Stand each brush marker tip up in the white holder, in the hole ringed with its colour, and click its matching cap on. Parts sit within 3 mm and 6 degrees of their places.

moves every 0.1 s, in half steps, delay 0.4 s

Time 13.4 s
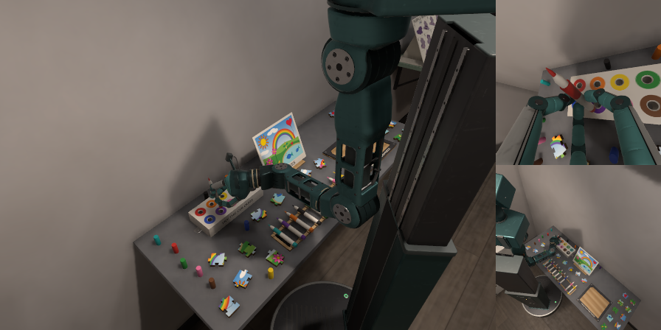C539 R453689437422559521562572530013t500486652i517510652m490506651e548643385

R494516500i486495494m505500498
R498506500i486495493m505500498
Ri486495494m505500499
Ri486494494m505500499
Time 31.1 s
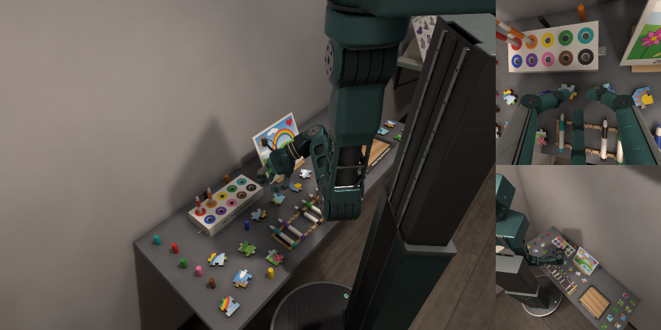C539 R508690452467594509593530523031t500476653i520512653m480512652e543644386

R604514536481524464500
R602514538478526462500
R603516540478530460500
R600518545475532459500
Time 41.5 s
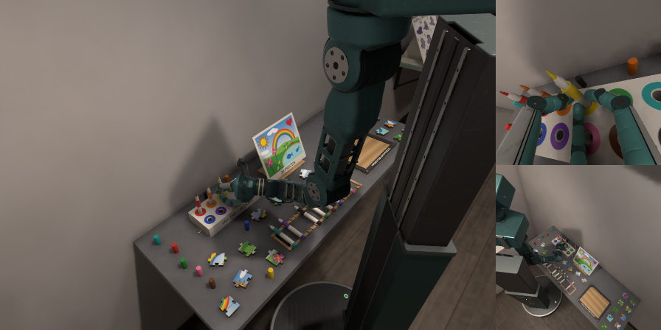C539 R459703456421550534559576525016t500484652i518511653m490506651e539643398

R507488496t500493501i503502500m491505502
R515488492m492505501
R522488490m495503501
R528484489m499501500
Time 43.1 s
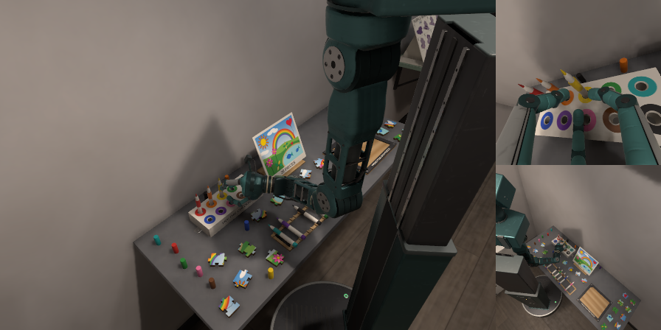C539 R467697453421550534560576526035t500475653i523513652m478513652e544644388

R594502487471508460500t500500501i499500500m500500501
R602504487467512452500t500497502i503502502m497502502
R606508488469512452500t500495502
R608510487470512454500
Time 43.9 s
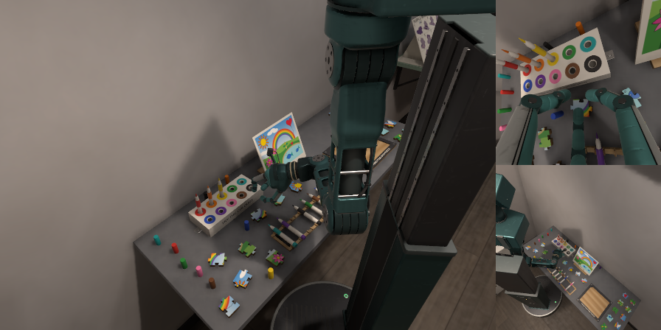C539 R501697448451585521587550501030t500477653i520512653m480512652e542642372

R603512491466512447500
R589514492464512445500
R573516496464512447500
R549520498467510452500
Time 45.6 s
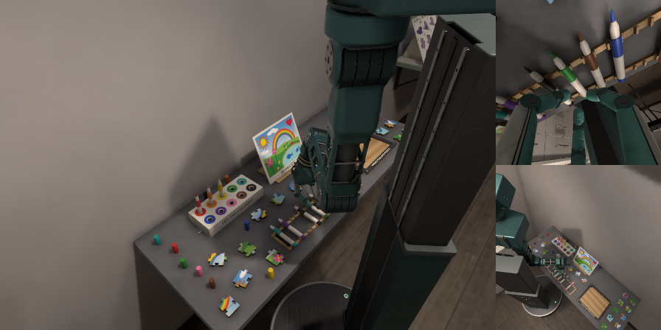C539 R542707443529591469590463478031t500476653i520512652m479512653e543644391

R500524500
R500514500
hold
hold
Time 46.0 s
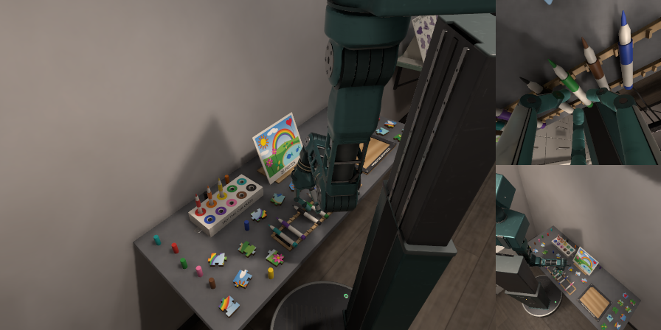C539 R542713443529591469590464477031t500476653i520512652m479512653e543644391

Rt500501501i498499500m503498500
Rt500503501i496498500m505497500
Rt500504501
Rt500504500i496498500m505497500
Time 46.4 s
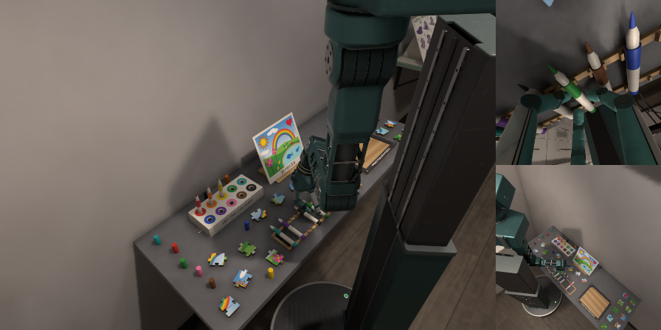C539 R542715443528591469590464476030t500478652i520512652m479512653e543644392

Rt500505500i496498500m505497500
Rt500501500i499500500m505497500
Rt500499500m505497500
Rt500503498i494497497m504497497
Rt500508497i489494495m508495495
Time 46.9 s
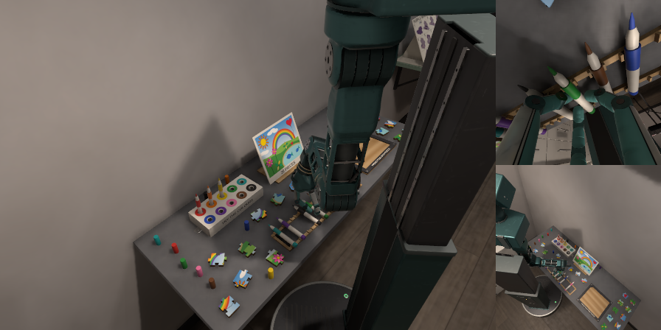C539 R542715443528591469590464476020t500482652i517510653m485509653e543644392

Rt500509496i487493494m510494493
Rt500506497i490494495m507496495
Rt500504498i489494495m507496496
Rt500504498
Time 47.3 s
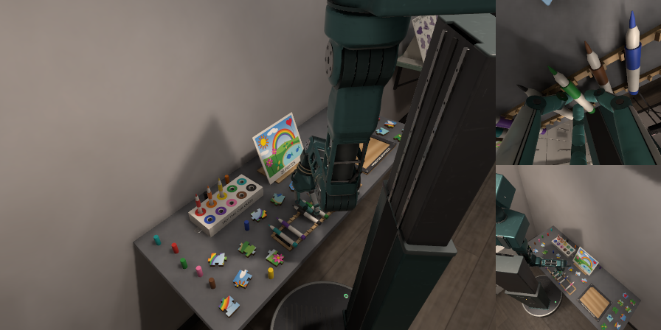C539 R542715443528591469590464476017t500483652i517510653m487507653e543644392

Ri488493494
Rt500505498m507497497
R500498500i487493494m507497497
R500488500m508497497
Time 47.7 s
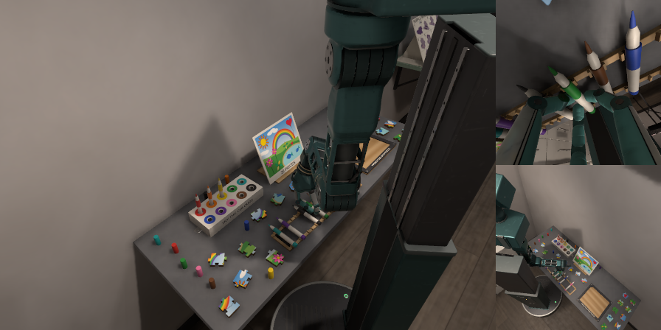C539 R542715443528591469590464476014t500486651i517510653m489506651e543644392

R500474500502498501500m508497496
R496458501508496508500t500506497i487493493m508497496
R490450500513496519500i486493493m508497496
R473446507522494532500i486493493m509497496
R452446512529490540500t500507497i485492493m510496495
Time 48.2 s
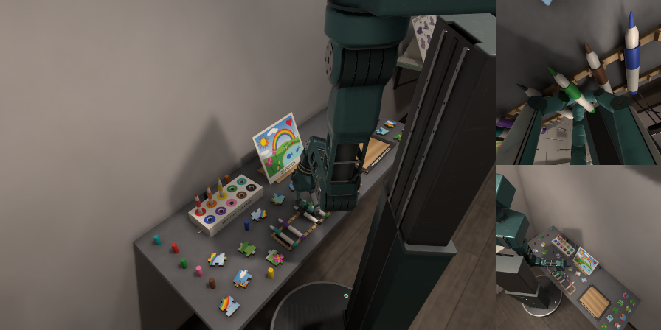C539 R542714443528591469590464477014t500486651i517510653m489506652e543644391

R429452520532488544500i485492492m510497495
R410462527532488544500i485492492m509497495
R401472531529490542500t500506497i485492492m509497495
R397478532527490541500i485492492m509498495
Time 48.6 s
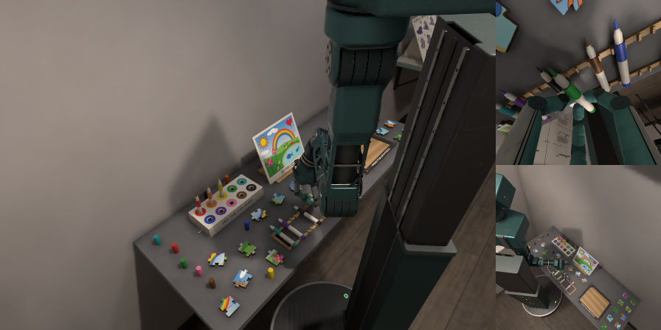C539 R538703444513598482596483477014t500486651i517510653m489506652e542643383

R396482530526490539500i485492492m509498495
R394484531526490539500i484492492m509498496
R394486531526492539500i484492492m509498496
R395486533526492539500i484493492m509498496
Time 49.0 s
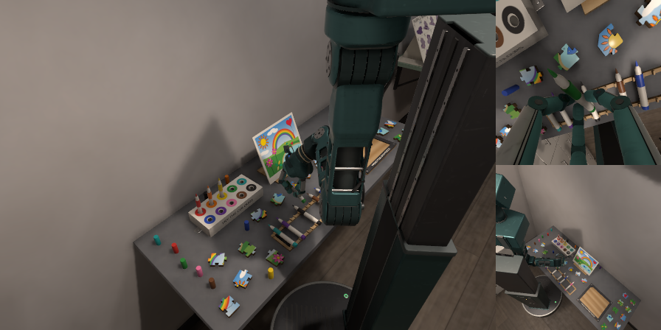C539 R519696450484599504597516485013t500487651i517510653m490506651e543643379

R395488533529490540500i484493492m509499496
R397492532531490542500i484493492m509499496
R404498528532488546500i484493492m509499496
R418506525533488548500i484493492m509499496
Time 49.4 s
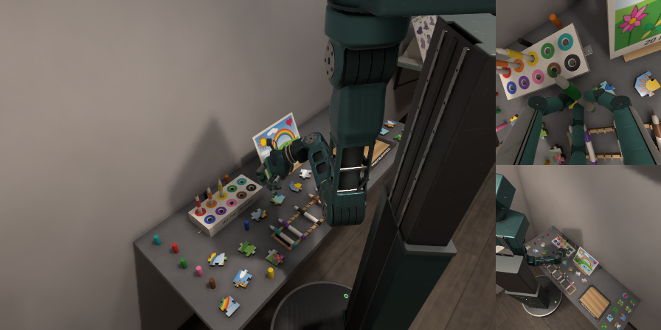C539 R496692457458589519590543497013t500487651i517510653m490506651e544643381

R443514518530490544500i484493491m509499496
R466520511525492535500i484493491m509499496
R485520506516494523500i484493491m509500496
R495518503510498514500i484493492m509500497
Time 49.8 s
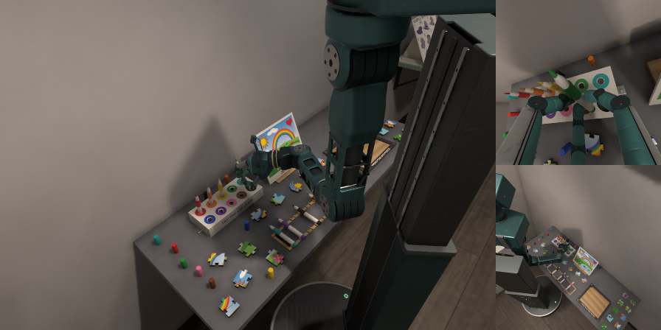C539 R475690463432567531573567516013t500487651i517510653m490506651e543644389

R500512500i484493492m509500497
Ri484493492m509500497
Ri484493492m509500497
Ri483493491m509500496
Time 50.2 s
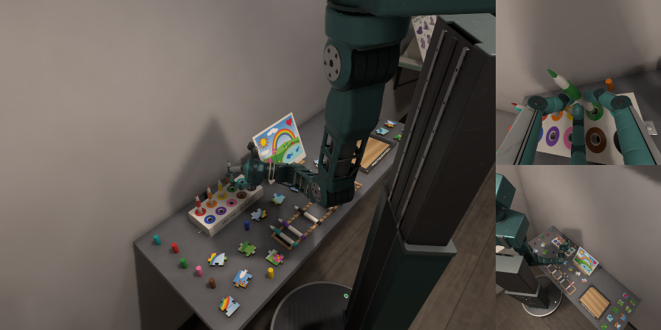C539 R468693466418545536556577530013t500487651i517510652m490506651e540643399

Ri483493491m509500496
Ri483493491m509500496
Ri483493491m509500496
Ri483493491m509500496
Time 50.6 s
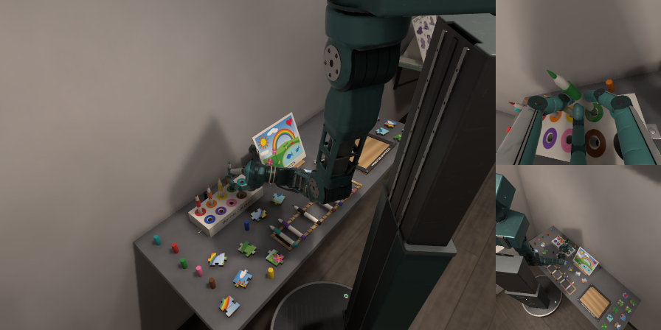C539 R468694466418543537554578531013t500487651i517510652m490506652e540643399

Ri483493491m509500496
R500500500498500499500i483493491m509500496
R502502501497500495500t501505497i483493491m509500496
R502504501494500493500t501505497i483493491m509500496
R502508500494500493500t501505498i483493492m509500497
R500516500t501506498i483493492m508500497
R500522500t501506498i483493492m508500497
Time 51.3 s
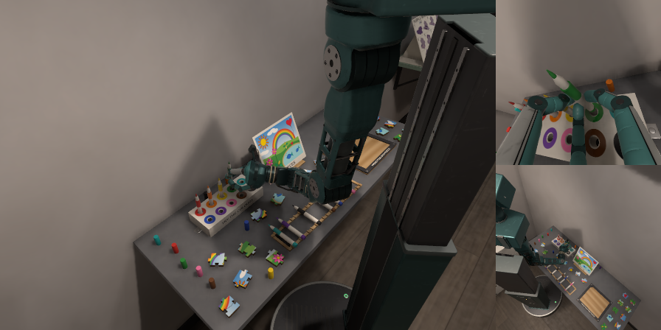C539 R468694466418544536555578530013t500487651i517510652m490506651e540643399

R500526500t501506497i483493491m508500496
R500528500t501505497i483493491m509500496
R500524502t501505497i483493491m509500496
R500520500i483493491m509500496
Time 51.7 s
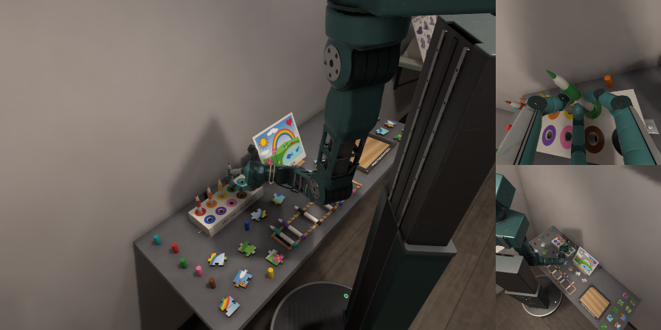C539 R468697466420548535558577528013t500486651i517510652m490506652e540643400

R500512500t501505498i483493492m509500497
Rt501505498i483493491m509500496
Rt501505498i483493492m509500497
Rt501505497i483493491m509500496
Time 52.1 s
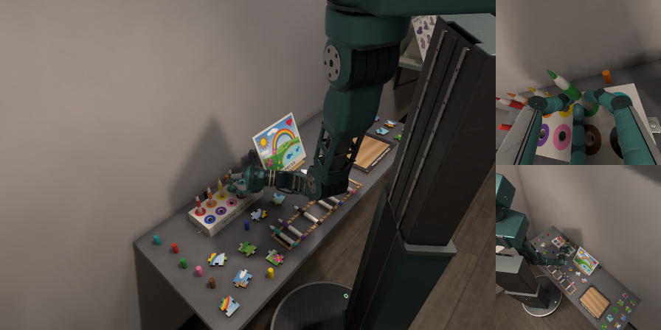C539 R468702466419548535558577528013t500487651i517510652m490506651e539642405

Rt501504498i487495494m506500497
R500502500t500501499i495498498m502500499
Rt500499500i501500500m499500500
R500500500t500498500m498501500
R500496500t500498500i501501500
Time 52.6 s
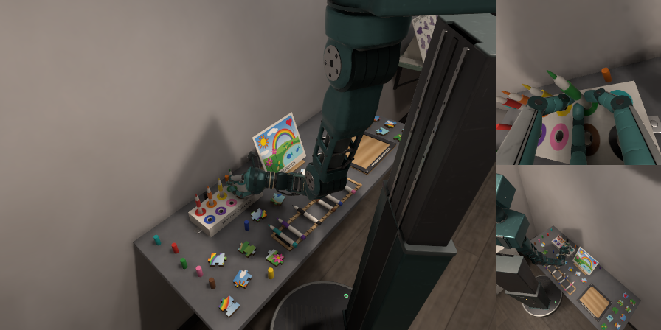C539 R468703466420548535558577528013t500487651i517510652m490506652e538642405

R500494500t500497500i501501499m497502500
R500492500t500494501i504503500m492505501
R502490500t500492501i506503500m490506501
R501488498t500493501i504502500
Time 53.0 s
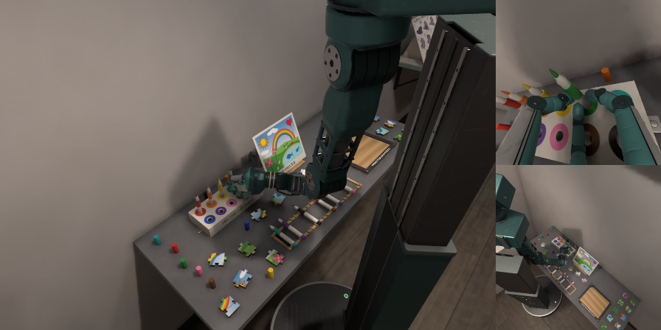C539 R468703466420548535558577528016t500485651i519511653m489506651e538642405

R505482497i501501500
R507474496t500498500i499499500
R510468498t500499500
R509468496
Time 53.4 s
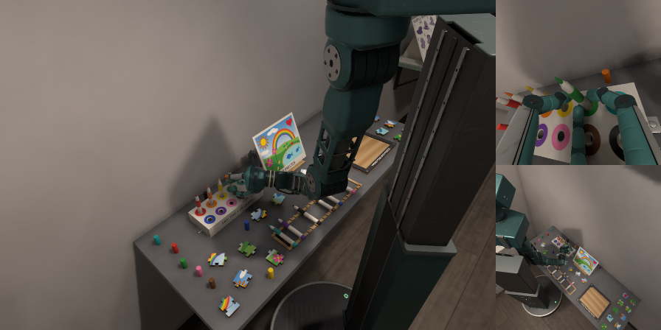C539 R468701466420548535558577528030t500478652i523513652m481511652e539643403

R507478496
hold
hold
hold
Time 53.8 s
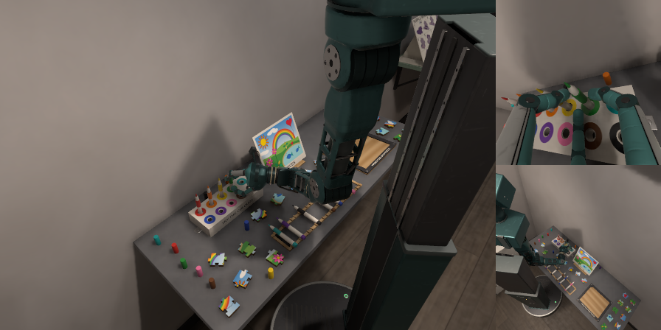C539 R470696465420548535558576528034t500475652i523513652m478513652e541643397

hold
R500494498499496494500t500501500i498499500m501499500
R501488498497492486500t500502500i496498499m504498499
R510484489494486477500t500501500i498499500m501499500
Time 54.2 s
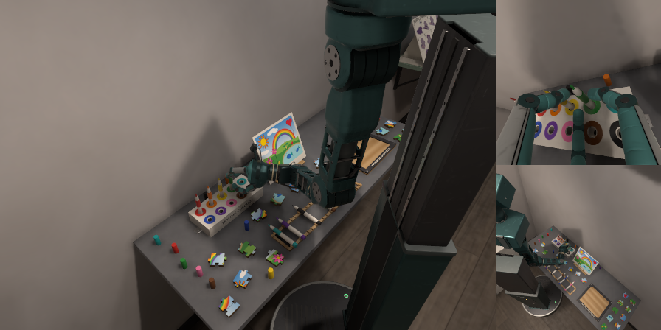C539 R471694465420548535558577528034t500475652i522513652m478513652e541643396

R521484476490480468500t500503499i496498499m504498499
R538492455487476458500t500500501i501500500m499500500
R554504437488472453500
R568512425488472453500t500499501
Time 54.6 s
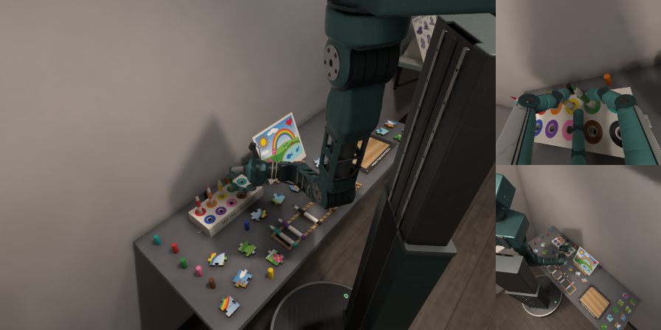C539 R471692464422554531562573529031t500476652i520512652m480512652e542644394

R571516420486474454500
R572518416487476456500
R570518417487476458500
R570518417487474458500
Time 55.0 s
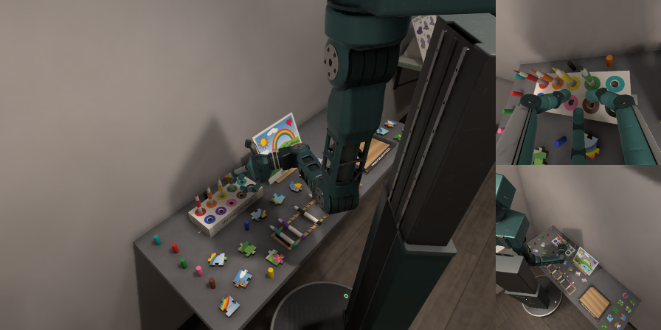C539 R480692453437577513575555537030t500477653i520512652m480512652e543644388

R570520417487472456500
R566522418486470452500
R558524426485470450500
R542526446486472452500
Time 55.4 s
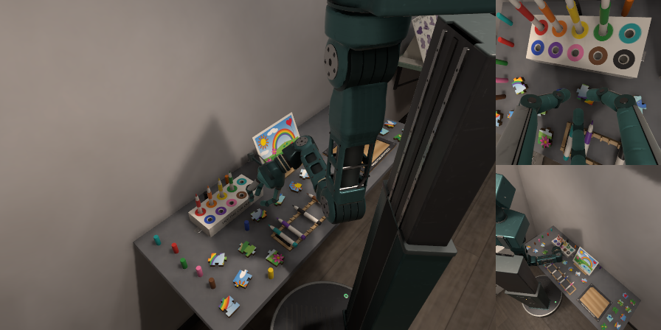C539 R496696436463593498582534546031t500477653i521512652m480512652e545643380

R525528467490476459500
R511526485493482473500
R502524493494490485500
R500514498
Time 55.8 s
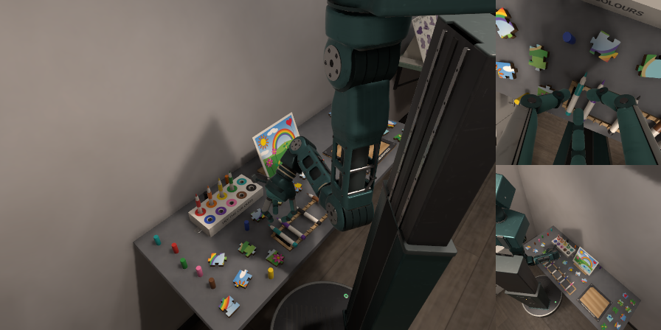C539 R510701420499599485579511561031t500476653i521512652m480512652e548643378

hold
hold
R500500500
hold
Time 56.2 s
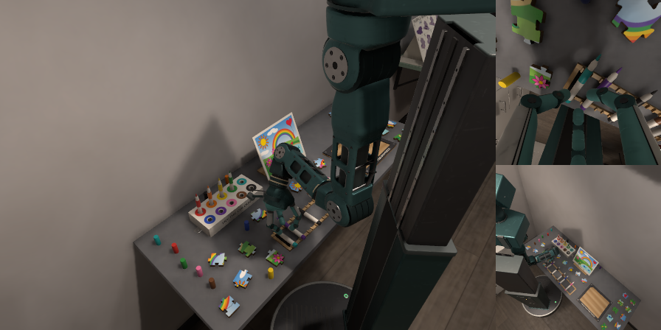C539 R513706417518596481573500569031t500476653i521512652m480512652e547643382

hold
hold
R500510500
R502520501502500501500
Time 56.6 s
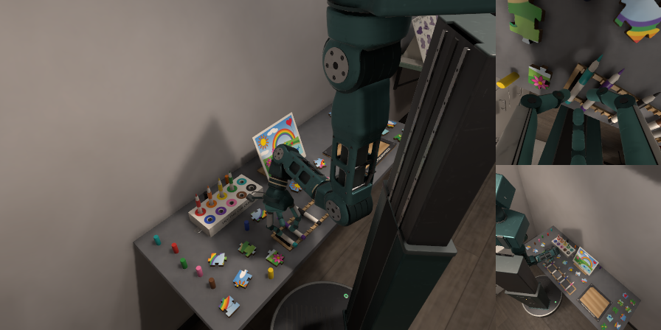C539 R513706416518597481573500569031t500476653i521512652m480512652e547643382

R502530501
R500534500
R498530500
R500524500
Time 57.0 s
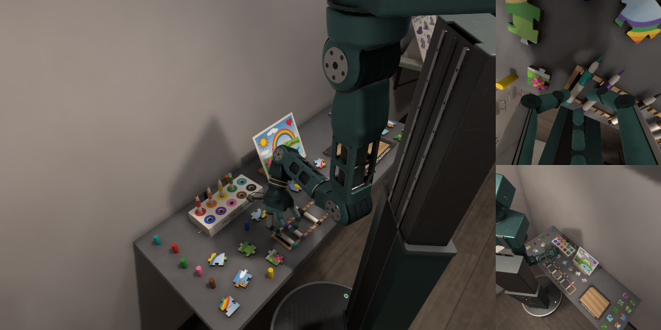C539 R513708417517597481573500569031t500476653i521512652m480512652e547643382

R500514500
R500506500
Ri501501501
Rt500504499i500500501m501499500
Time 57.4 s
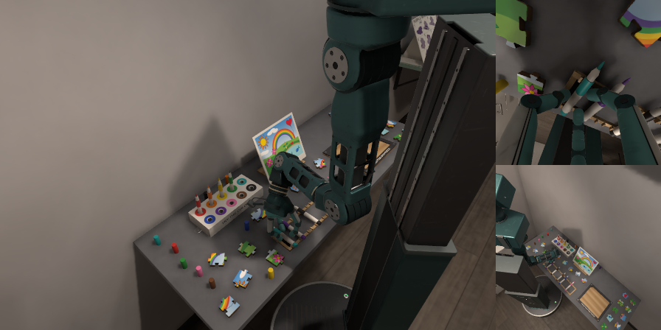C539 R513715417517597482573500569031t500476653i521512652m480512652e547643383

Rt500506499i498499501m503498500
Rt500506500i498499501
Rt500502500i497498501m503498501
Rt500499500i497498500m503498500
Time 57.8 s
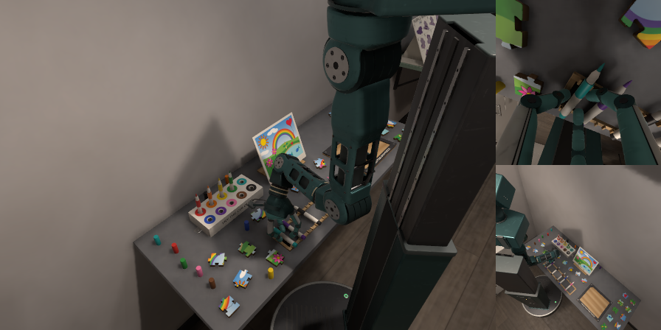C539 R513715417517597482573500569030t500477653i519511652m480512652e547643383

Ri496497500m504498500
Ri495497500m505497500
Ri500500499
Ri499499499m501500499
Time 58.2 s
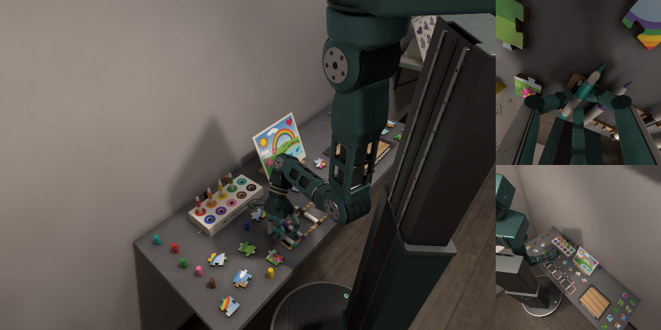C539 R513715417517597482573500568023t500480652i517510653m483510653e547643383

Rt500504498i495497497m504498497
Rt500508497i489494495m508495495
Rt500510496i488493494m511493494
Rt500510496i491494495m509494495
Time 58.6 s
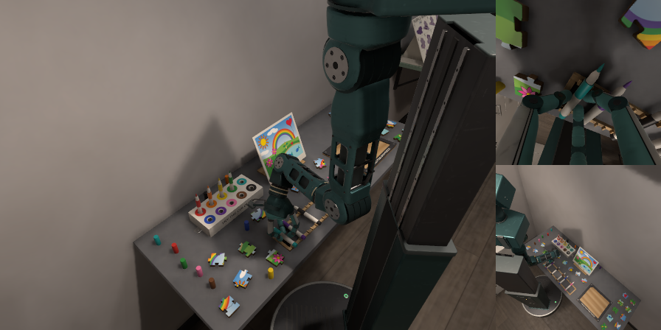C539 R513715417517597482573500568020t500479652i515509652m486508653e547643383

Ri493495496m507495496
Ri494496497m505496497
Ri494495497m505496497
Ri495495497m505496497
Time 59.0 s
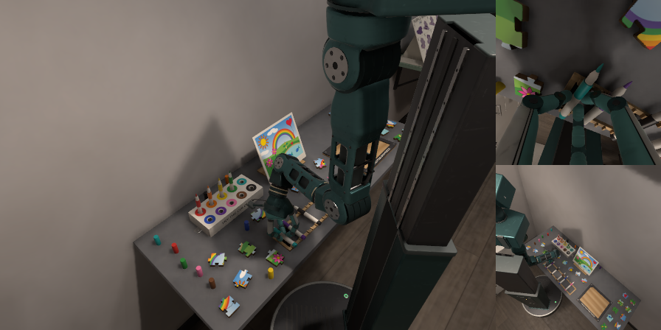C539 R513715417517597482573500568013t500480652i510506651m490506650e547643383

R502498500i495495497m505495497
R500490500i495494497m504495498
R500476500i497495498m502496498
R499462502508498506500t500508497i499496499m500497499
R498452507516500515500i499496499m500496499
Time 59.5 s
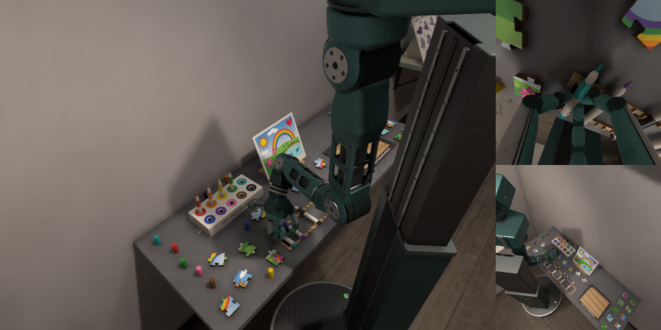C539 R513715417517597482573500568013t500480652i510506651m490506650e547643383

R492446516525500525500t500509496i499495498m500496499
R482444533531500533500t500510496i498494498m502495499
R469450555536498538500t500511495i497493497m503494498
R459460574539498540500t500512495i496493497m504493497
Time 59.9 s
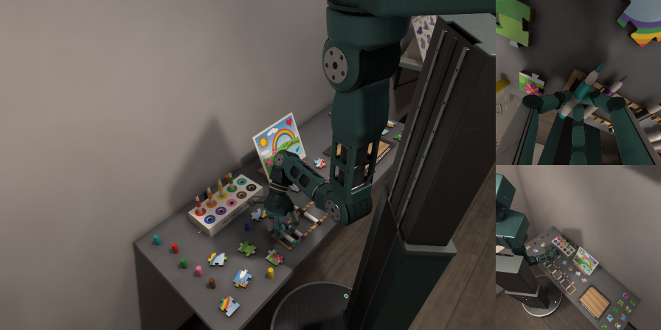C539 R513710417514598485572500569014t500480652i511506651m489506651e549643379

R453470586538500536500t500511495i498494498m502494498
R452476588535500534500t500509496i499495499m500495499
R450480589533500533500t500508496i500495499m499496499
R450482589533500533500t500510495i499494498m500495498
